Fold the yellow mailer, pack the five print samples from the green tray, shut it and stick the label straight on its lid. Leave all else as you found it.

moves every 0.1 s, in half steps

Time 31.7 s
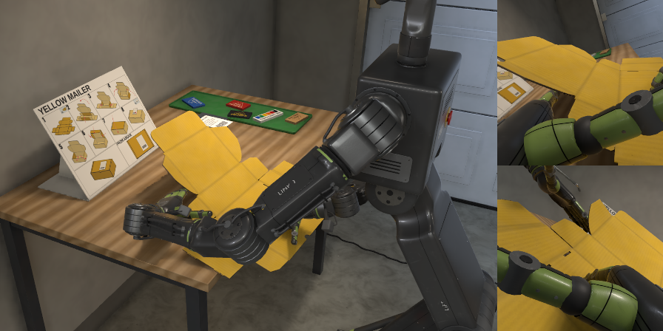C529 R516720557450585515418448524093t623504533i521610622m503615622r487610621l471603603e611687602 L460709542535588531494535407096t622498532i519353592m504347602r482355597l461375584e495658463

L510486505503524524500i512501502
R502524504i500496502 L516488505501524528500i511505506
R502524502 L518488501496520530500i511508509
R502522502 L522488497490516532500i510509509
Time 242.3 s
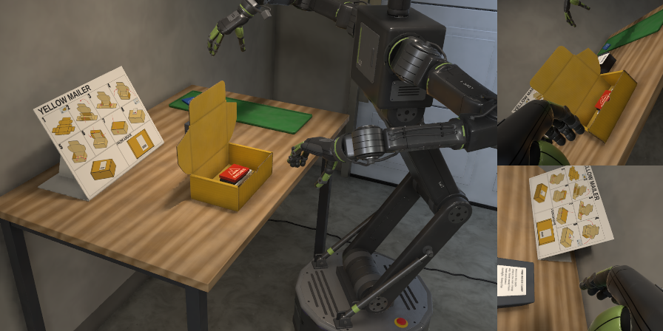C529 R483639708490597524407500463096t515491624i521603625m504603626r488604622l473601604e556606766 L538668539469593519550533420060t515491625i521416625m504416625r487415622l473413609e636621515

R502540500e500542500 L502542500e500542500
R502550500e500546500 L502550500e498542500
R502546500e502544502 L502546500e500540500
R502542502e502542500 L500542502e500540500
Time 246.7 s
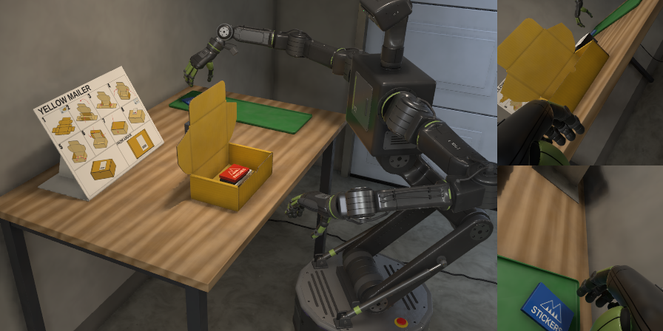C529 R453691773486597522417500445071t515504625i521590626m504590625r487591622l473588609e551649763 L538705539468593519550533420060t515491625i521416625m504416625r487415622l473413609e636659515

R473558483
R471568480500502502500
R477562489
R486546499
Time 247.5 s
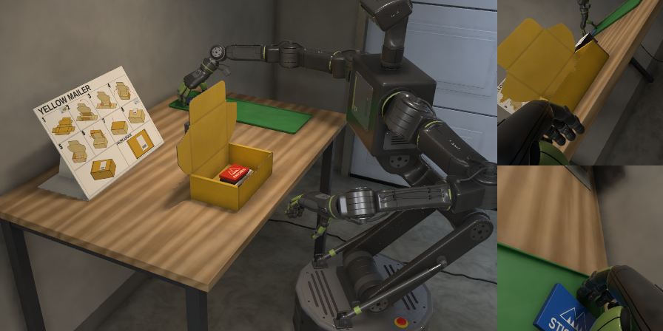C529 R446709771485597521416499446071t515504625i521590626m504590625r487591622l473588609e543658756 L538705539468593519550533420060t515491625i521416625m504416625r487415622l473413609e636659515

hold
hold
Rt500508500i500493500m500492500r500492500l499494500
Rt500512500i500489500m500488500r500489500l499491500
Rt500511500i500489500m500488500r500489500l500491499
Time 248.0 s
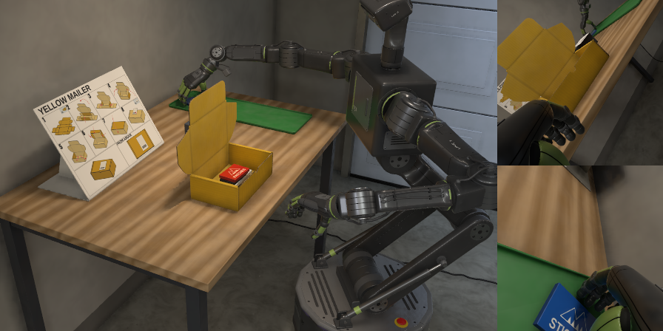C529 R446709771485597521416499445056t515513625i520586625m504581626r487582622l473581610e543658756 L538705539468593519550533420060t515491625i521416625m504416625r487415622l473413609e636659515

R504508504t500503500i500488500m500495500r500495500l500498499
Ri501501500m500499500r500497500
Rt500506499i501501500m500498499
Rt500507499
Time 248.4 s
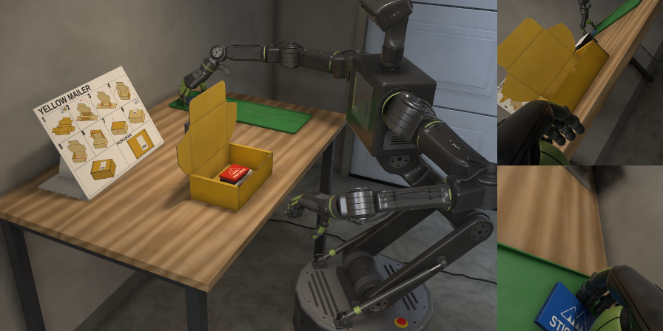C529 R446709771485597521416499446053t516514624i521584625m504581626r487578622l473580609e543658756 L538705539468593519550533420060t515491625i521416625m504416625r487415622l473413609e636659515

Rt500508499i500498500m500496499r500498500l500498500
Ri500496500m500494499
Rt499505500r500498500
Rl500499500
Rt499506499
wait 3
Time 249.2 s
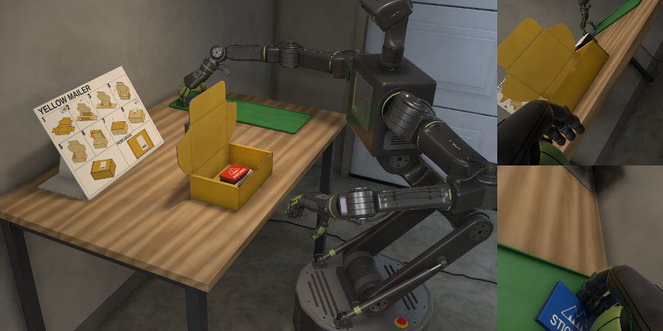C529 R446709771485597521416499446052t516515624i520584625m504580625r487576622l472578609e543658756 L538705539468593519550533420060t515491625i521416625m504416625r487415622l473413609e636659515

hold
R504482500
R506454494
R515432477500502498500t500507500i500496500r500499500l500499500e525460525
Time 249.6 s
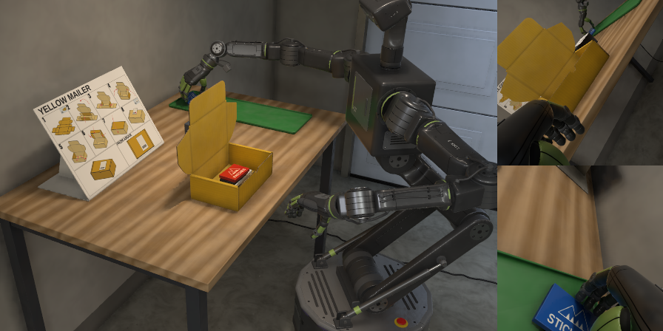C529 R447703770486597522416500446045t515519624i521581625m504577625r487576622l472578609e544656757 L538705539469593519550533420060t515491625i521416625m504416625r487415622l473413609e636659515

R528428457500504498500t500508500i500496500m500495500r500500499l500500501e538460534
R539444440500506498500t501507500i500495500m500497500l500501500
R544462428500508500500t500496501m500500501r500501500l500501500
R529482451
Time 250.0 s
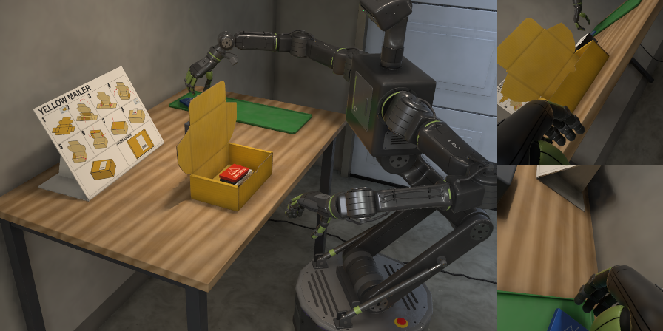C529 R454693758487597523414501449036t516524624i521576625m504574625r487576621l472578609e554650765 L538705539468593519550533420060t515491625i521416625m504416625r487415622l473413609e636659515

hold
R500500500m500501500
hold
hold
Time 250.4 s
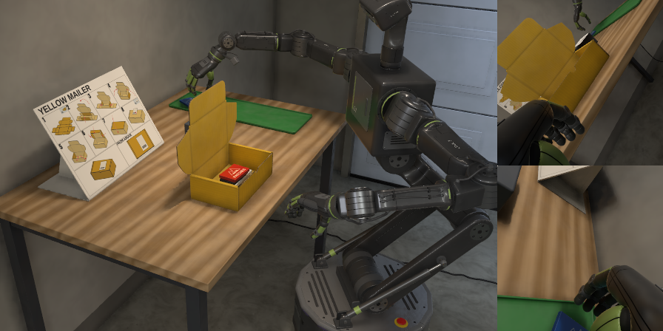C529 R455693756488597522414501450042t515519625i521576625m504575625r487576622l472578609e555650766 L538705539469593519550533420060t515491625i521416625m504416625r487415622l473413609e636659515

R496504508498498500500t500498500i500501500m500502500r500501500l500501500
R489510513t500486500i500513500m500514500r500513500l500513499
R487514515498496500500t500486500i500514500m500514500r500514500
R487514515496496500500
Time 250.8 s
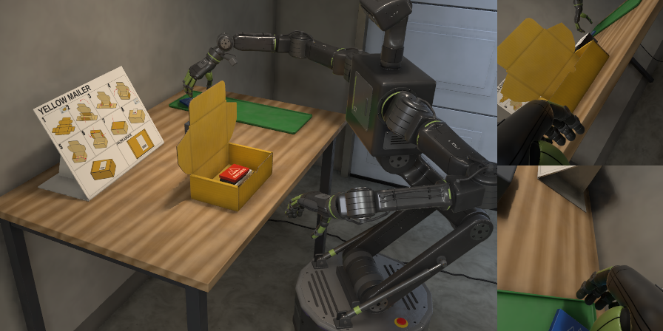C529 R453695759487597520415500448066t515507625i521588626m504588626r487588622l472590608e553651764 L538705539468593519550533420060t515491625i521416625m504416625r487415622l473413609e636659515

R487512517496496500500
R487512515498496500500l500501500
R487512515498496498500t500499500l500501500
R487512517498496498500
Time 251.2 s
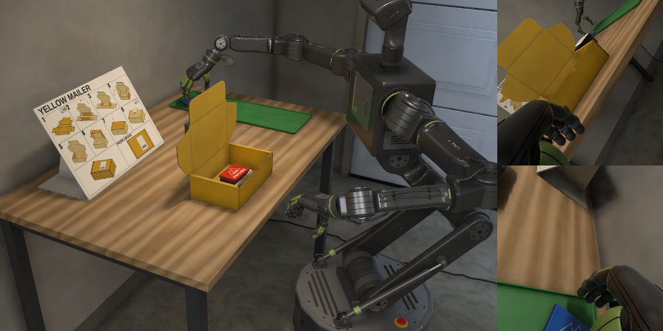C529 R450698762488598518416500445071t515504625i521590625m504589625r487590622l472592608e549652762 L538705539468593519550533420060t515491625i521416625m504416625r487415622l473413609e636659515

R487514517498496500500
R487514517496496500500
R489514515
R491516514498498500500
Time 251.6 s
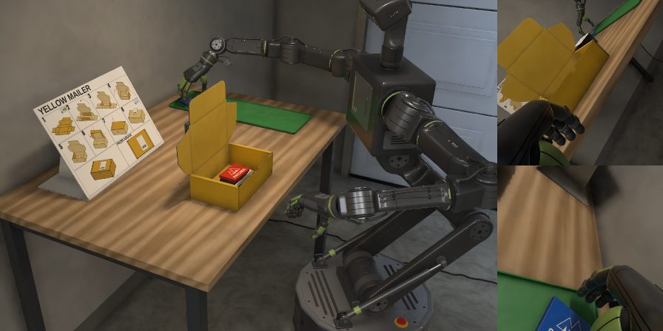C529 R447702766488598515418499443071t515504625i521590625m504589625r487590622l472592608e544654757 L538705539468593519550533420060t515491625i521416625m504416625r487415622l473413609e636659515

R493522512
R493530510500498500500
R496532508
R496530504
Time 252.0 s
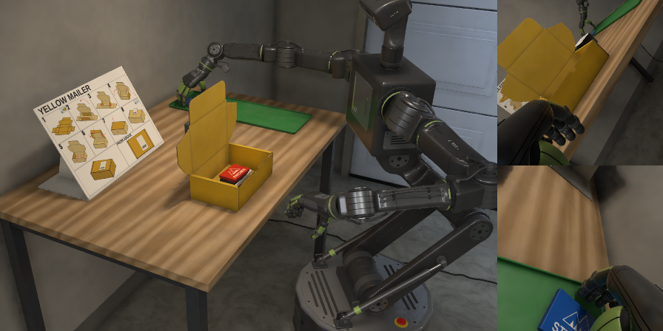C529 R446709768488598515418498442071t515504625i521590625m504589625r487590622l472592608e540657753 L538705539469593519550533420060t515491625i521416625m504416625r487415622l473413609e636659515

R500518504
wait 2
Ri501500500
Rt500505500i501494500m500494500r500494500l500495501
Rt500511500i501488500m500488500r500488500l500489501
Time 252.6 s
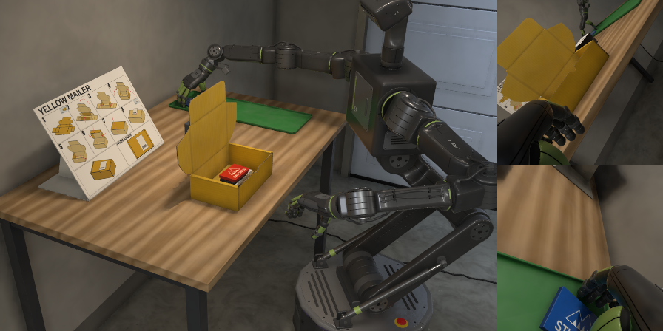C529 R446710768487598515418498442070t515504625i520590625m504588626r487589622l472591609e539658752 L538705539468593519550533420060t515491625i521416625m504416625r487415622l473413609e636659515

Ri501487500m500488500r500488500l500487500
Rt501510500i500487500m500495500r500494500l500491500
Rt501498500i500495500r500495500
Rt500498499i501500500r500496500l500498500
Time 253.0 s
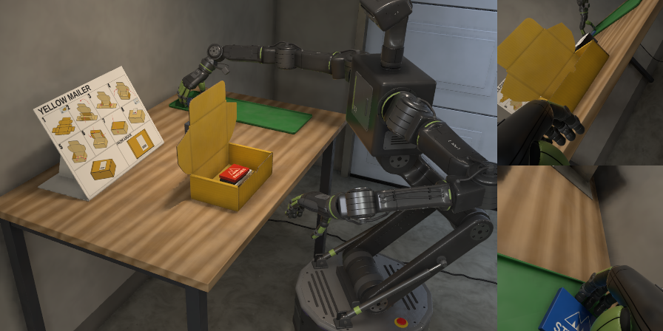C529 R445710768487598514418498442053t515511625i521580625m504580626r487578622l472577609e539658752 L538705539468593519550533420060t515491625i521416625m504416625r487415622l473413609e636659515

Rt500506499i500497500m500497499
Rt501516499i500492500m500495499
Rt501521498i500489499m500493499
Rt501518498
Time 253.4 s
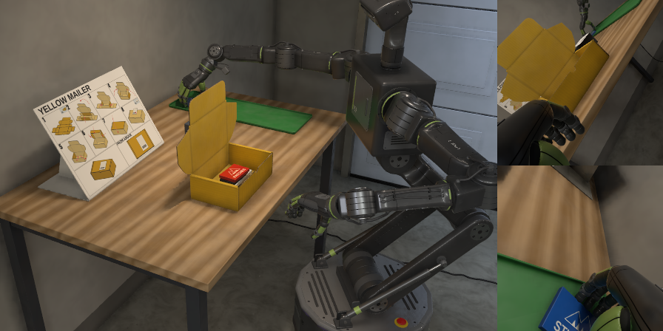C529 R445710768487598514418497442051t515514624i521580625m504579626r487574622l472576609e539658752 L538705539468593519550533420060t515491625i521416625m504416625r487415622l473413609e636659515

Rt501519497i500485498m501490498r500497500l500497500
hold
Ri500486498
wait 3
R504478500
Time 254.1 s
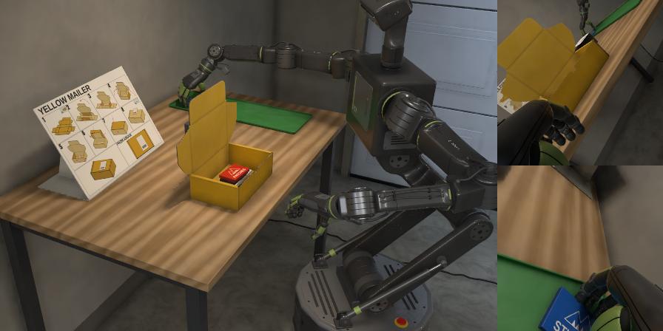C529 R445710768487598514418497442050t515514624i521579625m504579625r487571622l472573609e539658752 L538705539468593519550533420060t515491625i521416625m504416625r487415622l473413609e636659515

R506450496500502496500
R515430479500504496500
R528428459502504496500t501520497m500495499e542462544
R539442442502506498500e556470547
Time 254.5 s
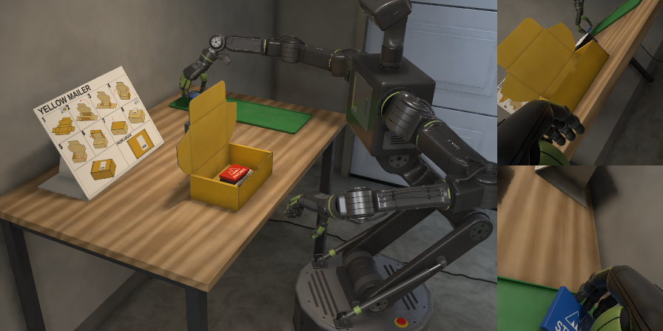C529 R449697763490598516417500444049t515514624i521579625m504576625r487571622l472573609e545652758 L538705539469593519550533420060t515491625i521416625m504416625r487415622l473413609e636659515

R548462428500508500500e558480543
R550472423498508500500
R548472420498508500500
R548472418500508500500
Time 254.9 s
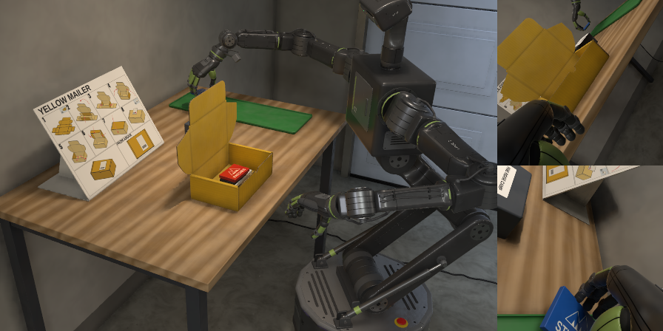C529 R459690747491598516414500449049t515514625i521579625m504576625r487571622l472573609e556649766 L538705539469593519550533420060t515491625i521416625m504416625r487415622l473413609e636659515

R550470421500508500500
R550470421498508498500
R548472420498508498500
R548472422500508500500
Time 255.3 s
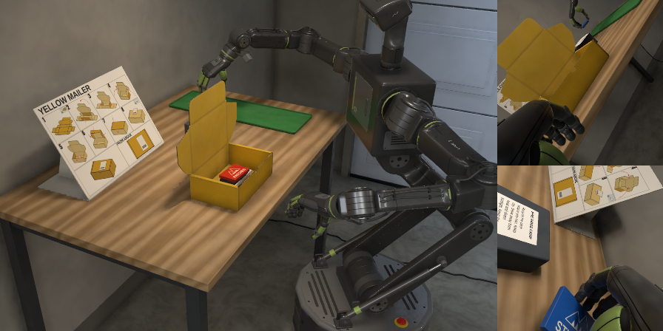C529 R470684729492598517411500455049t515514624i521579625m504576625r487571622l472573609e560647768 L538705539468593519550533420060t515491625i521416625m504416625r487415622l473413609e636659515

R548472422500508500500
R548474422498508498500e490482493
R548478420498508498500
R550484419500510500500
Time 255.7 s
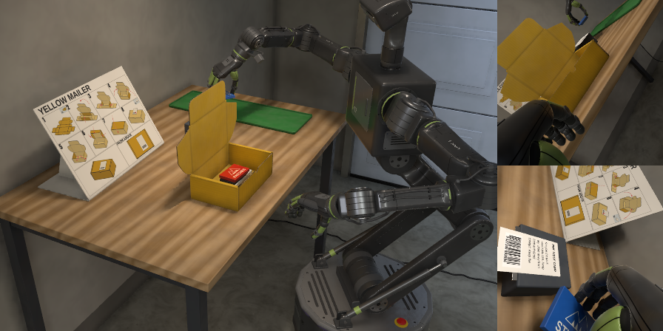C529 R481679711493598517408500460049t515514624i521579625m504576625r487571622l472573609e558644767 L538705539468593519550533420060t515491625i521416625m504416625r487415622l473413609e636659515

R550492421500512500500
R550498421500514500500
R550502419500516500500
R550506419500516500500
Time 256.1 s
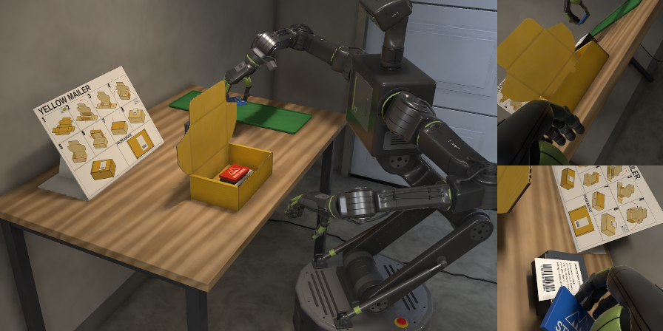C529 R492678693494598518405500470049t515514624i521579625m504576625r487571622l472573609e549642761 L538705539468593519550533420060t515491625i521416625m504416625r487415622l473413609e636659515

R550508421500516498500e443478449
R550508421498516498500e439476435
R550508421498516500500e438478423
R550508421500516500500e438478417
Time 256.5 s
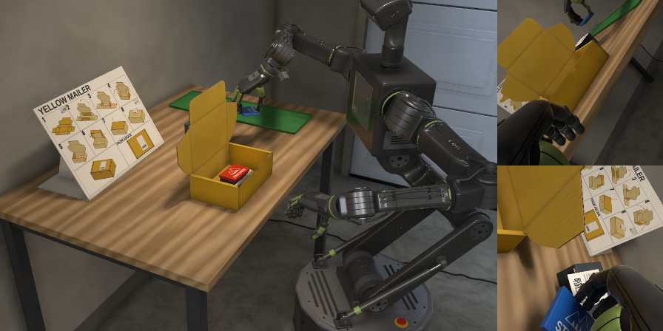C529 R503680675497598518402500482049t515514624i521579625m504576625r487571622l472573609e536637747 L538705539468593519550533420060t515491625i521416625m504416625r487415622l473413609e636659515

R548506420500518500500
R542508418500518500500e448470391
R533508414500520498500e462446382
R513506413500524498500e480430377
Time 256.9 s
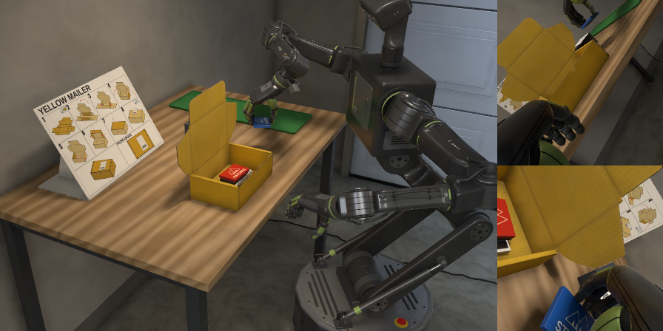C529 R512682656500598519400500496049t515514624i521579625m504576625r487571622l472573609e525629724 L538705538469593519550533420060t515491625i521416625m504416625r487415622l473413609e636659515

R489504411500526500500e490444381
R468502414498526500500e492478391
R456500420498526500500
R452500421500526502500
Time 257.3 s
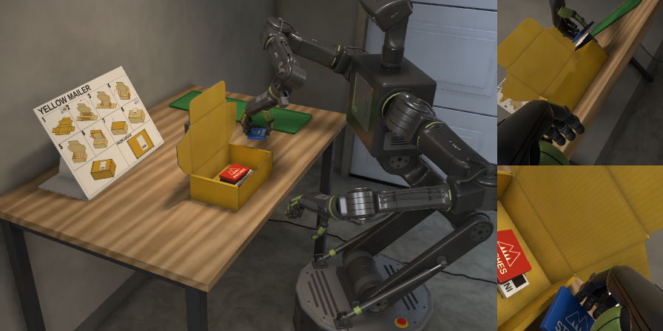C529 R506683637504598518401501517049t515514624i521579625m504576625r487571622l472573609e522623699 L538705538469593519550533420060t515491625i521416625m504416625r487415622l473413609e636659515

R452500419500528502500
R452500419500528502500
R452504421498524502500
R458520430498520502500e511552408
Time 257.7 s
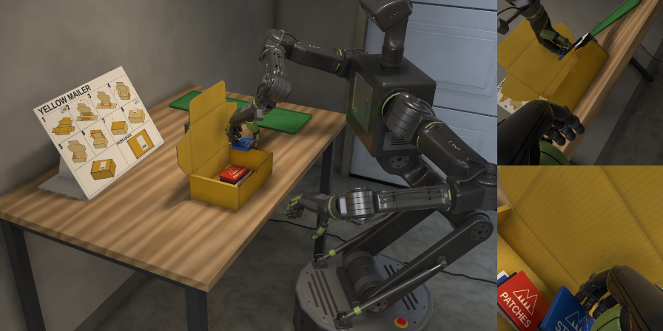C529 R496684619508598517407501537049t515514625i521579625m504576625r487571622l472573609e524627677 L538705538469593519550533420060t515491625i521416625m504416625r487415622l473413609e636659515

R465542442500516502500e512566421
R480554463e509560446
R491554483498502502500e501556478
R498548498e496544492
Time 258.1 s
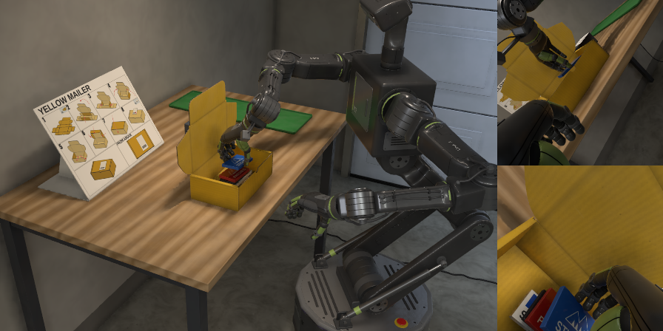C529 R490695609509598517410500544049t515514625i521579625m504576625r487571622l472573609e525640665 L538705538469593519550533420060t515491625i521416625m504416625r487415622l473413609e636659515

R500538502e498530496
R502520502
R502506502
Rt502520496i500489498m500489498r500497500l500498500
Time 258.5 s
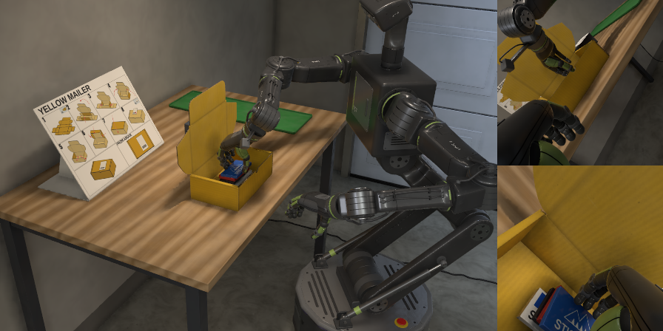C529 R490699609507598517410499544046t515516624i521576625m504578626r487571622l472573609e525644665 L538705539468593519550533420060t515491625i521416625m504416625r487415622l473413609e636659515

Rt502519496
Rt502514498i500492499m500492499r500499500
R502504502t500505500i500497500m500497500r500501500l500501500
R502502502t500499500i500501500m500501499r500504500l500503500
Rt500497500i500503500m500504499r500505500l500505500
